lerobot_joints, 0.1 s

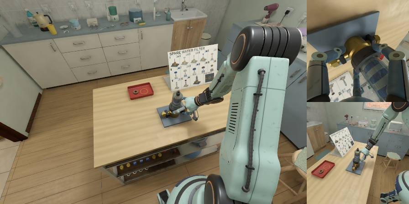R joints 31 39 116 -105 -40 32, 461 -116 880, 38 44 -81, 53 61 59, 78, tips 0 -42 147, 44 23 148, -45 20 147. Torso joints 306. Base. Camera 43 187 1553, 60 -19 -77, -30 -96 0
{"j1.pos": 30.7, "j2.pos": 39.4, "j3.pos": 115.9, "j4.pos": -105.0, "j5.pos": -39.7, "j6.pos": 32.3, "grip.pos": 55, "thumb_x.pos": 0.0, "thumb_y.pos": -42.1, "thumb_z.pos": 146.7, "index_x.pos": 44.3, "index_y.pos": 22.8, "index_z.pos": 147.5, "middle_x.pos": -44.7, "middle_y.pos": 19.8, "middle_z.pos": 147.4, "t1.pos": 305.9, "forward.pos": 0.0, "left.pos": 0.0, "turn_left.pos": 0.0}

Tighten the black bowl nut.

{"j1.pos": 30.1, "j2.pos": 38.6, "j3.pos": 118.0, "j4.pos": -100.0, "j5.pos": -38.0, "j6.pos": 31.1, "grip.pos": 44, "thumb_x.pos": 0.0, "thumb_y.pos": -42.1, "thumb_z.pos": 146.7, "index_x.pos": 22.3, "index_y.pos": 19.3, "index_z.pos": 144.0, "middle_x.pos": -23.3, "middle_y.pos": 20.8, "middle_z.pos": 144.9, "t1.pos": 306.0, "forward.pos": 0.2, "left.pos": 0.1, "turn_left.pos": 0.0}
